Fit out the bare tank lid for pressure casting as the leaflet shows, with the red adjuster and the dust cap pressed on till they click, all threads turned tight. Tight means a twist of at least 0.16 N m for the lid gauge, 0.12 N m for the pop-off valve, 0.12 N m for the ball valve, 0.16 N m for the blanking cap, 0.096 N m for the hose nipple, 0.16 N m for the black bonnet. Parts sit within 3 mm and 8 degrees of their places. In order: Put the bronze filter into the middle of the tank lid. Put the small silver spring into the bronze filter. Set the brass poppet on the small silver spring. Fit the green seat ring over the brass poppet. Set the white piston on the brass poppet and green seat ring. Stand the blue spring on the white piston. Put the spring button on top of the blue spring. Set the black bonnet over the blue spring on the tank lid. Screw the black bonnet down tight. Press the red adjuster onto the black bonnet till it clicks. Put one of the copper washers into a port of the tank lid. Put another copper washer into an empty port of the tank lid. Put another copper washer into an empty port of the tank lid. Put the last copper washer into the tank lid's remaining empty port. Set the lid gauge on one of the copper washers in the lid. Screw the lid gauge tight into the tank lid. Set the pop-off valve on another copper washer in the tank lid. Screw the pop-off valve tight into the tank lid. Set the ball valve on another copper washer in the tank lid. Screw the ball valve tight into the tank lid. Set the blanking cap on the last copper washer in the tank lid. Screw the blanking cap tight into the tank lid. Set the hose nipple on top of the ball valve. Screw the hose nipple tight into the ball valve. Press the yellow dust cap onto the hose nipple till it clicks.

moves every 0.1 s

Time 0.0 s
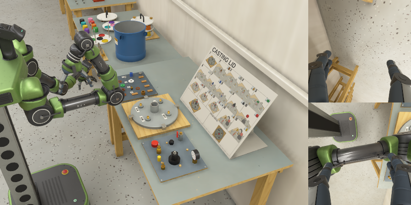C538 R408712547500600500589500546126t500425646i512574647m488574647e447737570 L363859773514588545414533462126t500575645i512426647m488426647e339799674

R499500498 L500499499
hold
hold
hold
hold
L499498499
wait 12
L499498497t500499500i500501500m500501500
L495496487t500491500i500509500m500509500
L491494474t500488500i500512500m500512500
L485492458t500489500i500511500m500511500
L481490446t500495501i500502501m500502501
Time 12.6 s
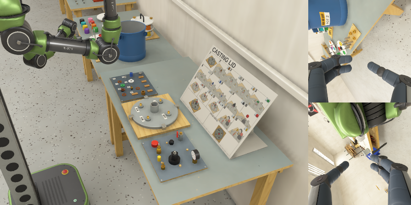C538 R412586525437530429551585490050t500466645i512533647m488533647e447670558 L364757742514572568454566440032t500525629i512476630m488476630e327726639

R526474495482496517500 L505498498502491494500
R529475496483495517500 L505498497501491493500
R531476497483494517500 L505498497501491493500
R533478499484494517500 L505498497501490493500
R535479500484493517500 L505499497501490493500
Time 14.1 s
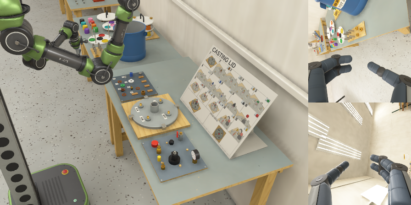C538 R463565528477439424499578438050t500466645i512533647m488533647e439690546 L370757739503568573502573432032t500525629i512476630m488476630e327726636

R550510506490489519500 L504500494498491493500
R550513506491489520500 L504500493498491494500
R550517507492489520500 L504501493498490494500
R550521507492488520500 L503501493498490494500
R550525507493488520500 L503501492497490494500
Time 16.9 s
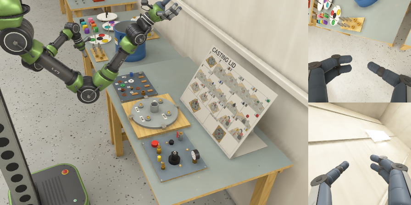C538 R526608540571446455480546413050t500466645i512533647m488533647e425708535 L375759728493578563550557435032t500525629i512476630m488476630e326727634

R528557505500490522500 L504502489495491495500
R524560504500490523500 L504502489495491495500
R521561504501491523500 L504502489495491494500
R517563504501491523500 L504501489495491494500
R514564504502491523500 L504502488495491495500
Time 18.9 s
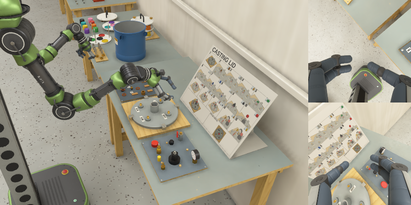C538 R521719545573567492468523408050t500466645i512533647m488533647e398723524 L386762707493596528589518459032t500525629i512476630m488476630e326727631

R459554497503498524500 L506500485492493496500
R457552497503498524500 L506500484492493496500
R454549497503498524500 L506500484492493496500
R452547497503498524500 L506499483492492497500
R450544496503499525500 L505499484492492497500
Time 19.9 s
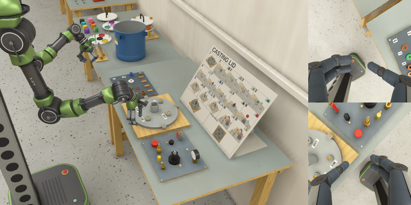C538 R479757542513599499462504407050t500466645i512533647m488533647e383727521 L392762694499600504597502476032t500525629i512476630m488476630e325728629

R458519496501500518500 L502500489495496499500
R473512497
R486506498500500506500
hold
L499499499
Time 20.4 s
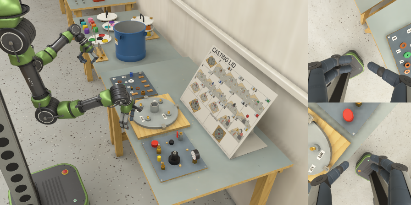C538 R470762541500600500462500407050t500466645i512533647m488533647e380728521 L392762692499600501598501478032t500525629i512476630m488476630e324728629

R499499500
hold
hold
hold
R500500501 L499500500
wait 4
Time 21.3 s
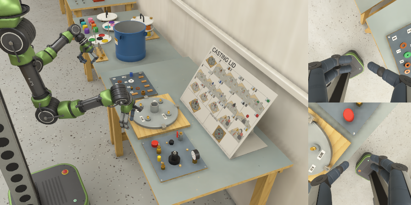C538 R470762541500600500462500407050t500466645i512533647m488533647e380728521 L392762692499600501598501478032t500525629i512476630m488476630e324728629

B503498499
B510494497
B521487494
B532479491
B542473488
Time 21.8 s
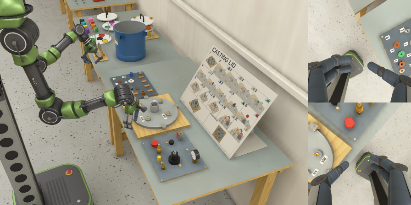C538 R478761538501600500461500408050t500466645i512533647m488533647e389728519 L402762690500600500597500477032t500525629i512476630m488476630e335728628

B548469486
B552466485
B553465485
L497499499 B552466485
B548469485
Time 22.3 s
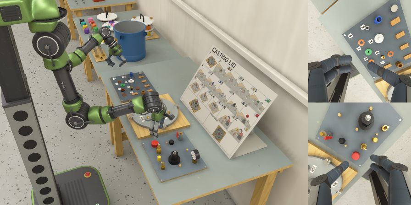C538 R511762526500600500456500410050t500466645i512533647m488533647e419728512 L444762681499600501596501471032t500525629i512476630m488476630e371728623

B542473487
B534478490
B524484493
B513492496
hold
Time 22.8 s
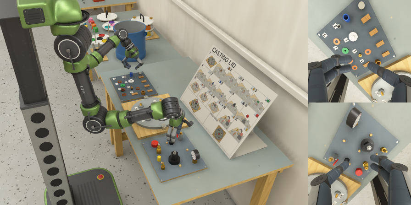C538 R529762517499600500453500412050t500466645i512533647m488533647e436728507 L467762675499600501595501468032t500525629i512476630m488476630e392728619

L495499502499500499500
hold
hold
hold
hold
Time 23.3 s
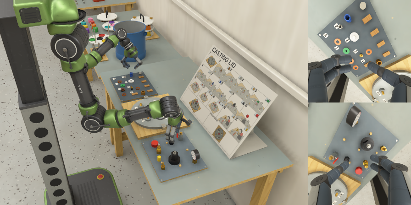C538 R528762518500600500453500412050t500466645i512533647m488533647e436728507 L466762676500600500595500468032t500525629i512476630m488476630e392728620

hold
hold
hold
hold
hold
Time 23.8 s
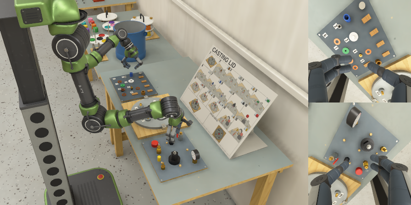C538 R528762518500600500453500412050t500466645i512533647m488533647e436728507 L466762675500600500595500468032t500525629i512476630m488476630e392728620

hold
L505504492500502500500
L511510483500504499500
L518517473499507499500
L523523466499509498500
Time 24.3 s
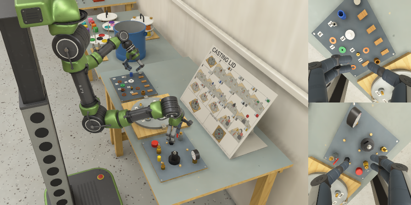C538 R528762518500600500453500412050t500466645i512533647m488533647e436728507 L469765671500600500594500465032t500525629i512476630m488476630e392728619

L526527462499511498500
L527530461499512497500
L526533463499512497500
L524535466499511497500
L518534474499509498500
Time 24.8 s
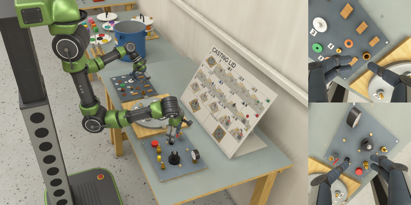C538 R528762518500600500453500412050t500466645i512533647m488533647e436728507 L481778656503600498586497450032t500525629i512476630m488476630e393728617

L512530482499507498500
L506520490499505498500
hold
hold
L499500500500500500500
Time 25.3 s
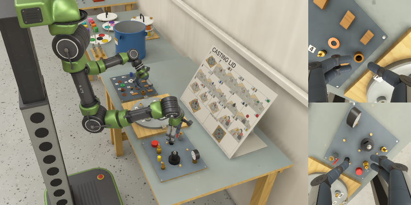C538 R528762518500600500453500412050t500466645i512533647m488533647e436728507 L484786651504600497582495444032t500525629i512476630m488476630e394728617

hold
hold
L499505501
L498511501
L498515501
L498514500
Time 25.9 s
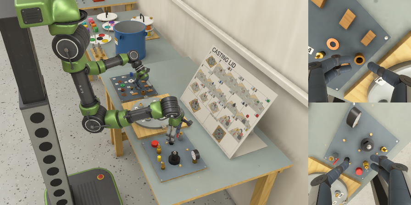C538 R528762518500600500453500412050t500466645i512533647m488533647e436728507 L484789651504600497583495444032t500525629i512476630m488476630e394728617

L499509500
hold
hold
hold
Lt500496500i500504500m500504500
Lt500495500i500505500m500505500
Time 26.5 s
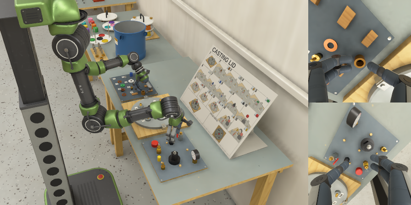C538 R528762518500600500453500412050t500466645i512533647m488533647e436728507 L484792651504600497583495444029t500524629i512478630m488478630e394728617

Lt500495500
Lt500495500i500505500m500505500
Lt500495500i500505500m500505500
Lt500495500i500505500m500505500
Lt500495500i500505500m500505500
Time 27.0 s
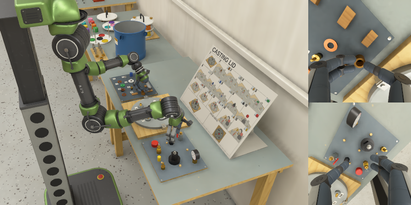C538 R528762518500600500453500412050t500466645i512533647m488533647e436728507 L484792651504600497583495444014t500516629i512485631m488485630e394728617

Lt500495500i500505500m500505500
Lt500499500i500501500m500501500
Lt500498498i500502498m500502498
Lt500496497i500503498m500503498
hold
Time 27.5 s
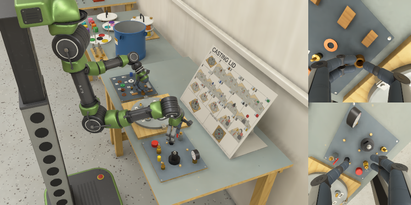C538 R528762518500600500453500412050t500466645i512533647m488533647e436728507 L484792651504600497583495444013t500515629i512485631m488485631e394728617

hold
L499494500
L500486498500502500500
L502473492500507500500
L505464482500512500500
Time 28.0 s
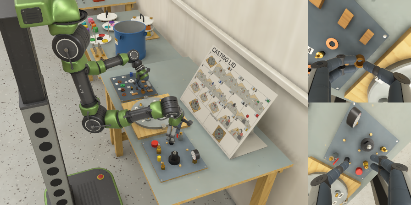C538 R528762518500600500453500412050t500466645i512533647m488533647e436728507 L485786650504600497580495440013t500515629i512485631m488485631e394728617

L510460468500517500500
L515461454500520500500
L518467444499522500500
L520472439499523500500
L521478437499523500500
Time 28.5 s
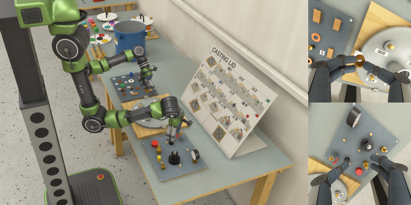C538 R528762517500600500453500412050t500466645i512533647m488533647e436728507 L492772630503600496559495419013t500515629i512485631m488485631e398727617

L521483435500523500500
L521488434500523500500
L520493435499523500500
L518500444499520500500
L514506455499516500500
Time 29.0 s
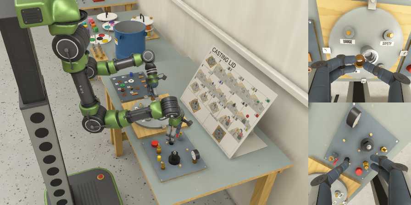C538 R528762517500600500453500412050t500466645i512533647m488533647e436728507 L501769604501600496531496405013t500515629i512485631m488485631e409725614

L508506472499510500500
hold
hold
L499500500
hold
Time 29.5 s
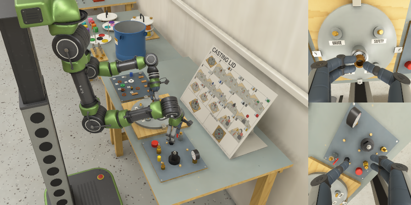C538 R528762517500600500453500412050t500466645i512533647m488533647e436728507 L503770599501600495524495403013t500515629i512485631m488485631e412724613

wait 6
L499499501
hold
hold
L498506500500499500500
L498513500500497500500
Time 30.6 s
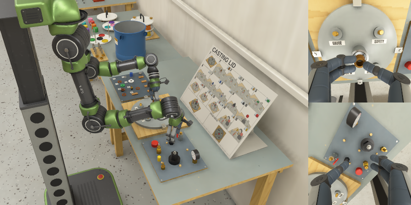C538 R528762517500600500453500412050t500466645i512533647m488533647e436728507 L503771599501600495525495403013t500515629i512485631m488485631e412724613

L498516500
L498514500
hold
hold
hold
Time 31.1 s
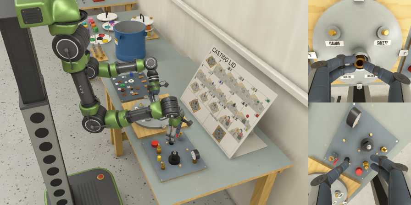C538 R528762517500600500453500412050t500466645i512533647m488533647e436728507 L503776599501600495527495404013t500515629i512485631m488485631e411724613

hold
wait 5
Lt500498499i500502499m500502499
Lt500501500i500501500m500501500
Lt500502500i500498500m500498500
Lt500503500i500497500m500497500
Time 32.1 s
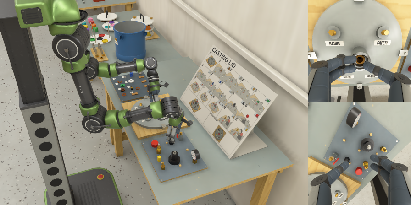C538 R528762517500600500453500412050t500466645i512533647m488533647e436728507 L503776599501600495527495404015t500517629i512485631m488485631e411724613

Lt500505500i500494500m500494500
Li500496500
Lm500497500
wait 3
L499497500
L499492500501500500500
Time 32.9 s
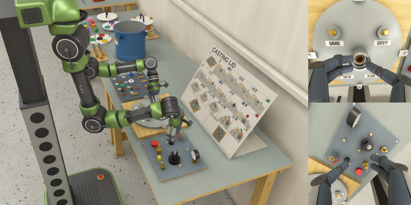C538 R528762517500600500453500412050t500466645i512533647m488533647e436728507 L503776599501600495527495404024t500521629i512480631m488480631e411724613

L499486500503500500500
L499482500504500501500
L499483500504500501500
hold
hold
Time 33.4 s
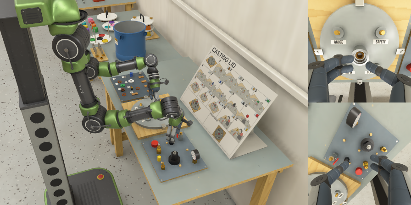C538 R528762517500600500453500412050t500466645i512533647m488533647e436728507 L503770599500600499527499404024t500521629i512480631m488480631e412724612

L499498500501500500500
hold
hold
L493501512500496500500t500496500i500504500m500504500
L487502525499492501500t500498499i500502499m500502499
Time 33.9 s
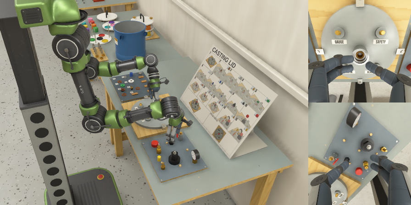C538 R528762517500600500453500412050t500466645i512533647m488533647e436728507 L503770599500600500528500404023t500521629i512481631m488480631e412724612

L479504541499487502500t500497500i500503500m500503500
L474505552499484502500t500498499i500502499m500502499
L471506558499482502500t500497499i500503499m500503499
L469507560499481503500t500499500i500501500m500501500
L469507560499481503500t500498499i500502499m500502499
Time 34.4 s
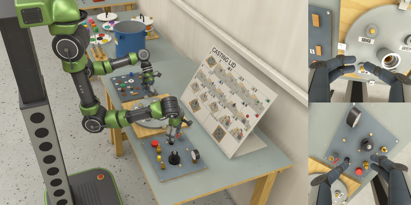C538 R528762517500600500453500412050t500466645i512533647m488533647e436728507 L492772620497600498549499413015t500517628i512484630m488484630e402727615

L469507560499481503500t500500501i500500501m500500501
L469508560499481503500
L469508560500481503500t500501501
L470508560500481503500
L470508560500481503500
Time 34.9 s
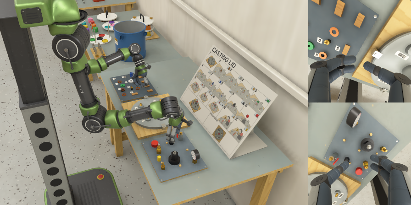C538 R528762517500600500453500412050t500466645i512533647m488533647e436728507 L479776645494600494571500430016t500517629i512484631m488484631e395727618

L470508560499481503500
L469509560499481503500
L469509560500481503500
L470509560500481503500
L470510559500481503500
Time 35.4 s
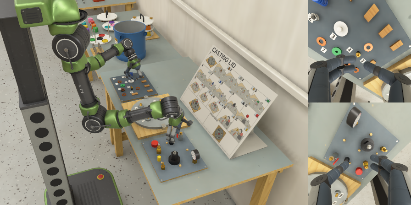C538 R528762518500600500453500412050t500466645i512533647m488533647e436728507 L466779670492599490588502452016t500517629i512484631m488484631e395727622

L470511559499481503500
L470512559499482503500
L471513557500482503500
L474515549500484503500
L480515538500487502500
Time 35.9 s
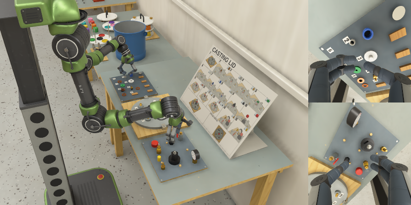C538 R528762518500600500453500412050t500466645i512533647m488533647e436728507 L454785694491599486597505477016t500517629i512484631m488484631e397725632

L487511523500492502500
hold
hold
hold
hold
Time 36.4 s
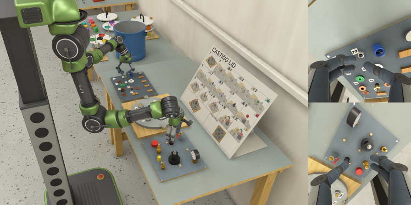C538 R528762518500600500453500412050t500466645i512533647m488533647e436728507 L451788700491598485598507484016t500517629i512484631m488484631e397724636

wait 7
L500499499
hold
hold
L499506499
L499512499
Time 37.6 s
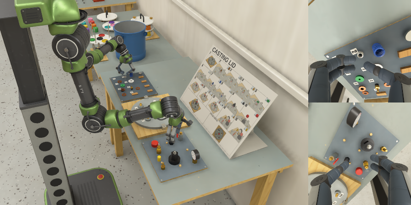C538 R528762518500600500453500412050t500466645i512533647m488533647e436728507 L451789700490598485598507484016t500517629i512484631m488484631e397724635

L499515499
L499513499
L499508499
L499504499
hold
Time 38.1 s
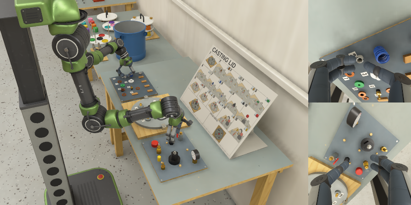C538 R528762518500600500453500412050t500466645i512533647m488533647e436728507 L451793700490598485598507484016t500517629i512484631m488484631e397724636

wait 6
Lt500495500i500505500m500505500
hold
Lt500495500i500506499m500505499
Lt500495500i500506499m500505499
Lt500495500i500501500m500505500
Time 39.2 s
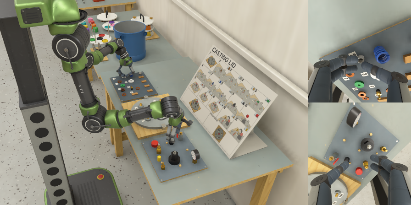C538 R528762518500600500453500412050t500466645i512533647m488533647e436728507 L451793700491598485598507484006t500512629i512489631m488490630e397724636

Lt500500501m500505500
Lt500501500m500505501
Lt500498498i500504497m500500499
Lt500496497i500505497m500500498
Lt500496498i500504498m500499499
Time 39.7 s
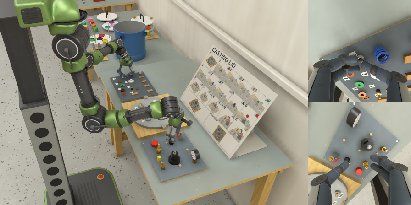C538 R528762518500600500453500412050t500466645i512533647m488533647e436728507 L451793700491598485598507484003t500511629i512488631m488494630e397724636

Li500505498
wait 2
L499497500
L499494500
L500491499
L501487497500501500500
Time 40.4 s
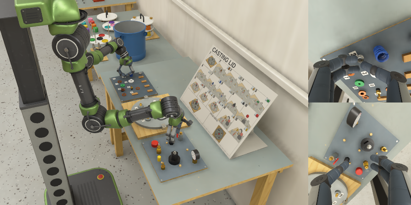C538 R528762518500600500453500412050t500466645i512533647m488533647e436728507 L451792700491598486598507484003t500511629i512488632m488494630e397724636

L505480488500504500500
L510473477500507500500
L516471462500510500500
L521472451500512500500
L525476444500513500500
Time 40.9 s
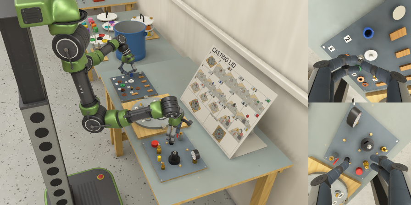C538 R528762518500600500453500412050t500466645i512533647m488533647e436728507 L456782689489599487596507474003t500511629i512488632m488494630e396726630

L527479441500513500500
L528483440499513499500
L528485440499513499500
L527488439499513500500
L528489439499513500500
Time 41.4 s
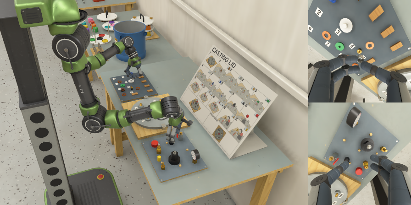C538 R528762518500600500453500412050t500466645i512533647m488533647e436728507 L468775665487599490589507456003t500511629i512488632m488494630e396727621

L528491439499513500500
L528491439499513499500
L528492439499514499500
L528493438499514500500
L528494438500513500500
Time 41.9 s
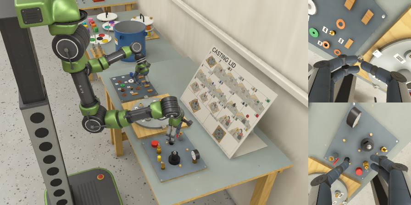C538 R528762518500600500453500412050t500466645i512533647m488533647e436728507 L481771639485599492579507439003t500511629i512488632m488494630e398727618

L528496438500513500500
L528496439499513499500
L528497439499513499500i500506497
L528499439499513499500
L527501440499513500500
